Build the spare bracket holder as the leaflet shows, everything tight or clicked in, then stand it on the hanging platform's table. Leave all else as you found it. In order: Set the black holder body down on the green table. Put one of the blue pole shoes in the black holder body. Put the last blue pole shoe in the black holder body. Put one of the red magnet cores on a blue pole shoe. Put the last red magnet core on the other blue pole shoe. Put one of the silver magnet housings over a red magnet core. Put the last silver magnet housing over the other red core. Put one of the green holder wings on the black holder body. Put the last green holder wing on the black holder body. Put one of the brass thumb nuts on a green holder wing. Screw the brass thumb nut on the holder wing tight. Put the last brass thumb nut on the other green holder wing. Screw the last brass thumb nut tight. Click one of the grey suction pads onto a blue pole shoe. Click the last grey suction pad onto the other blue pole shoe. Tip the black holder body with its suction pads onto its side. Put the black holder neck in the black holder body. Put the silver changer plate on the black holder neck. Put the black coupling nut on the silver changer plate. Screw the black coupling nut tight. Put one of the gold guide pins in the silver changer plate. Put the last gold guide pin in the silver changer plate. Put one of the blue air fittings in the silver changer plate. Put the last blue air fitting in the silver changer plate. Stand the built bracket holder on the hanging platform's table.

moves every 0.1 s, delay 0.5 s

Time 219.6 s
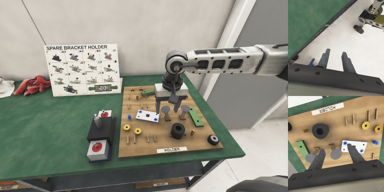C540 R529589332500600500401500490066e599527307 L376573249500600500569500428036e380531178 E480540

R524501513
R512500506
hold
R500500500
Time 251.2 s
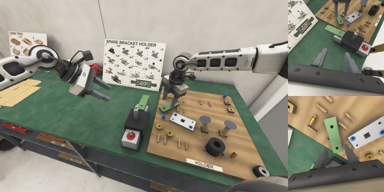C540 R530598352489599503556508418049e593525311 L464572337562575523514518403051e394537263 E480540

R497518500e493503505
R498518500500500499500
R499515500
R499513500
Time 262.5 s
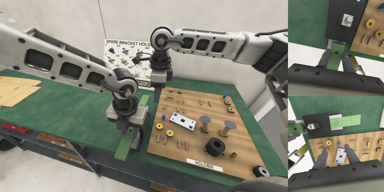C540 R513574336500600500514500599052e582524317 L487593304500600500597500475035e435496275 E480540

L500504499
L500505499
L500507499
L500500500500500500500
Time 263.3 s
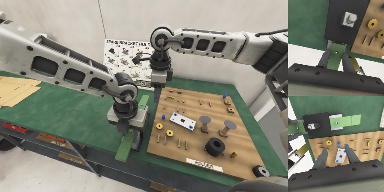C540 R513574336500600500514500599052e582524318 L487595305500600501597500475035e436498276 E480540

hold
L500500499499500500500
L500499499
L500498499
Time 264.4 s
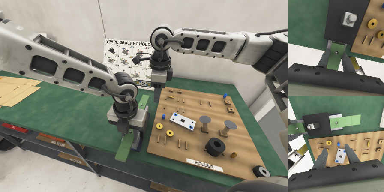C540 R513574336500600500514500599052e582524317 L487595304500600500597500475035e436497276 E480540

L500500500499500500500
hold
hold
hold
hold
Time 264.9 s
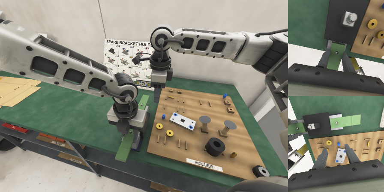C540 R513574336500600500514500599052e582524318 L487595304500600501597500475035e436497276 E480540

L500500499
L500499499
L500498499
hold
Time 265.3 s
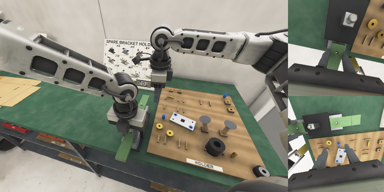C540 R513574336500600500514500599052e582524317 L487595304500600500597500475035e436497276 E480540

hold
L500501499
L500503499
L500505499
L500507498
L500500500
L500500499
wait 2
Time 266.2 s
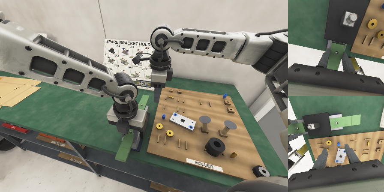C540 R513574336500600500514500599052e582524318 L487595305500600501597500476035e436497276 E480540

hold
hold
hold
L500499499
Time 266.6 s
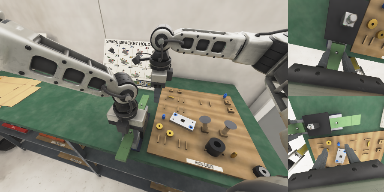C540 R513574336501600500514500599052e582524317 L487595304500600500597500475035e436497276 E480540

L500498499
L500498500
L500498501
L500501501
L500504501
L500505501
L500508501
L500500501
hold
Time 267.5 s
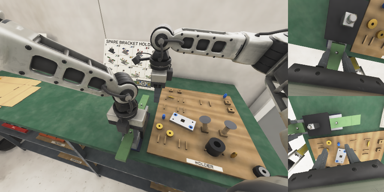C540 R513574336500600500514500599052e582524317 L487595304500600500597500475035e436498276 E480540

hold
hold
hold
hold
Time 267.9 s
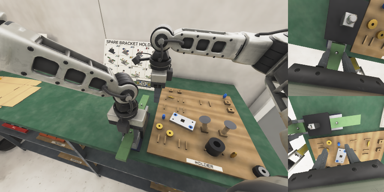C540 R513574336500600500514500599052e582524318 L487595305500600500597500475035e436498276 E480540

hold
hold
L500499500
L501498500
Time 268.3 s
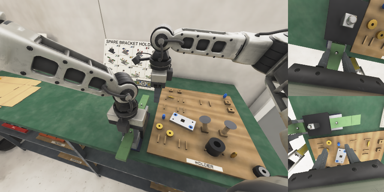C540 R513574336500600500514500599052e582524317 L487595305500600500597500475035e436498276 E480540

L501498499
L501500499
L501503499
L501505499
L501507499
L500500500500500500500
hold
L501500500499500500500
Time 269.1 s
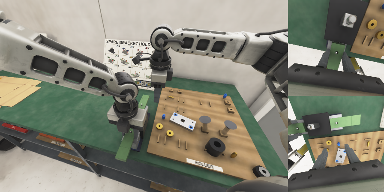C540 R513574336501600500514500599052e582524317 L487595305500600500597500476035e436498276 E480540

hold
hold
hold
hold
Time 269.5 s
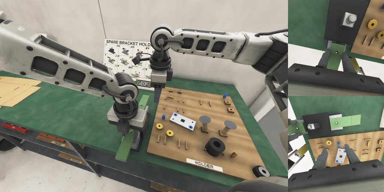C540 R513574336501600500514500599052e582524317 L487595305500600501597500476035e436497276 E480540

L501499499
L501498499
hold
L500498499
L500500499
L500503500
L500505500
L500507500
L500500500
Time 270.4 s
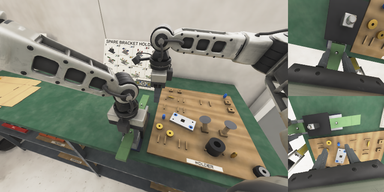C540 R513574336501600500514500599052e582524317 L487595304500600500597500476035e436497276 E480540

hold
hold
hold
hold
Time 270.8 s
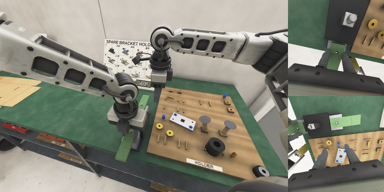C540 R513574336500600500514500599052e582524318 L487595305500600501597500476035e436498277 E480540

hold
hold
L500499500
L500498500
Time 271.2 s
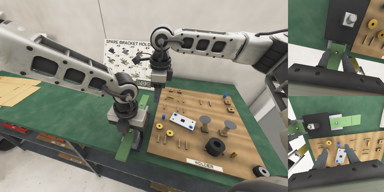C540 R513574336500600500514500599052e582524317 L487595304500600500597500476035e436498276 E480540

hold
L499499501
L499501501
L500504500
L500505500
L500505500
L500505500
L500505500
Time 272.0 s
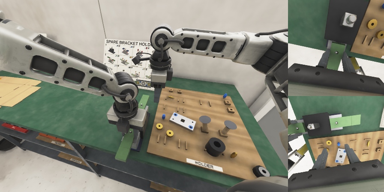C540 R513574336500600500514500599052e582524317 L487595305500600500597500476035e436498276 E480540

L500503500
hold
hold
R500500500500500500492 L500502500499500500515
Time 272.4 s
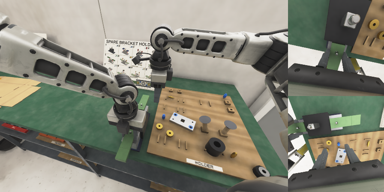C540 R513574336500600500514500599052e582524317 L487597305500600500597500475035e436499277 E480540

L500502500499500500508
L500501499
hold
R500502499500495500500 L500494500
R501508497500485500500 L499483500
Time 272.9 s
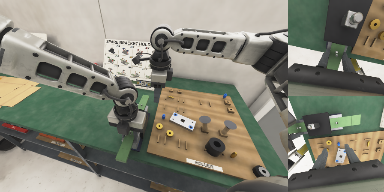C540 R513574336500600500514500599052e582524318 L487598305500600501597500476035e436499277 E480540

R503514493500474500500 L488477496500497500500
R504518491500463500500 L467479488500491500500
R503521489500457500500 L451485482500486500500
R503522489500456500500 L444490480500484500500
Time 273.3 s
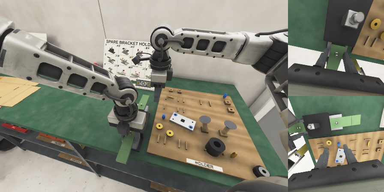C540 R513574336500600500513500599044e582525317 L487598304500600500597500476043e436499277 E480540

R504522489500456500500e506506497 L443492479500484500500
R504521489500456500500 L442492479499484500500e448499464
R504521489500456500500 L442492478499484501500e437516461
R504522489499456500500 L441494478499483501500e434529454
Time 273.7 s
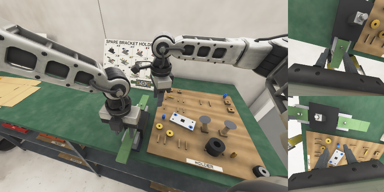C540 R514582332500600501460500592044e584529317 L474589300500600500599500488043e424491269 E480540

R504520491500460500500 L441494479500483501500e440537447
R503515493500469500500 L442493478500483501500e448543441
R502509495500481500500 L442492476499483501500e460542438
R500504497500492500500 L442492473499483501500e472540436
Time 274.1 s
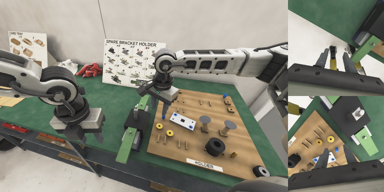C540 R516592327500600501412500547044e587532315 L449585290501600500599499512043e401491252 E480540

R500501499 L444492471499484501500
L445492468499484501500
L447491466499483501500
L448490464499483501500
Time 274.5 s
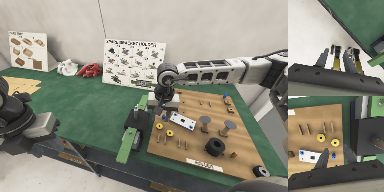C540 R517598324499600501400499501044e589534315 L424581280501600500593499537043e379508227 E480540

L449490464499484501500
L452491464499485500500
L458493468499486500500
L469495476499490501500
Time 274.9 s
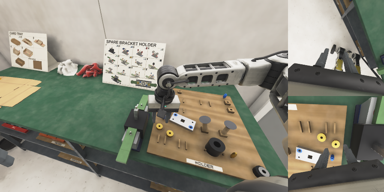C540 R517599324500600500400500499044e588534315 L400578266501600500581499559043e374524199 E480540

L481496485499494501500
L491498494
hold
hold
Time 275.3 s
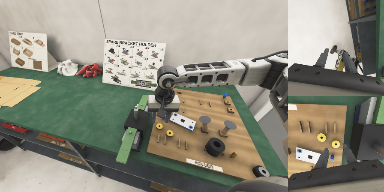C540 R517599324500600500400500500044e588534315 L382574253501600501567499574043e379539182 E480540

hold
hold
R500507500
R500514500
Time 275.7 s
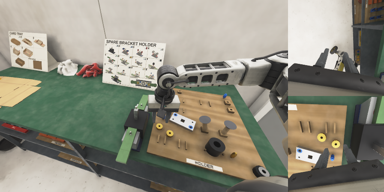C540 R517599324500600500400500500044e588534315 L375573248501600500561500579043e380541179 E480540

R500518500
R500518500500499500500
R501516500
R500512500
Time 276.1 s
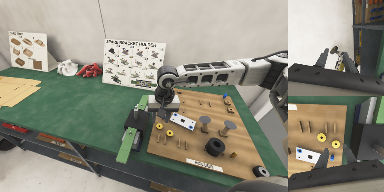C540 R517601324500600500400500500044e588535315 L375573248500600500561500579043e380541180 E480540

R500507500
hold
hold
hold
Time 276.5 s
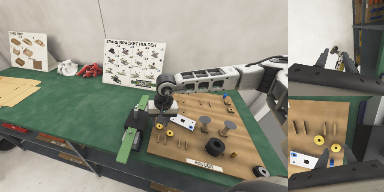C540 R517608324500600500400500499044e587538315 L375573248500600500561500579043e380541179 E480540

R500500500500500500460
R500500500500500500460
R500500500500500500460
R500500500500500500490
R500494500500500500490
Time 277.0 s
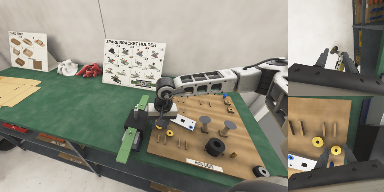C540 R517609324500600500400500499044e587539315 L375573248500600500561500579043e380541179 E480540

R500483501500500500490
R495471505500495500500
R486462513500485500500
R477458521500477500500
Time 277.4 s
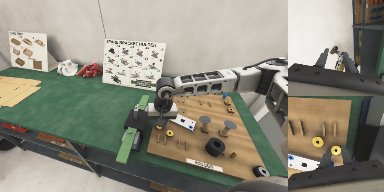C540 R517609324500600500400500499029e587539315 L375573248500600500561500579043e380541179 E480540

R472460526500472500500
R469471529500468500500
R466487531500463500500
R470499528500466500500
